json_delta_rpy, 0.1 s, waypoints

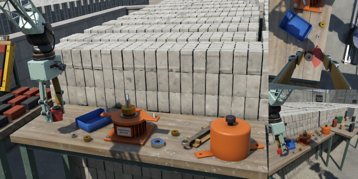R 952 259 896, 0 -1 -100, -100 1 0, 75. Camera -12 -505 1402, 87 35 -34, 35 -93 -7

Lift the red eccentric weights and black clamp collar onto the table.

{"arm": {"position": {"x": -1.6, "y": 10.7, "z": -57.3}, "rotation": {"roll": 0.6, "pitch": -0.2, "yaw": 0.1}, "grip": 0.38}}
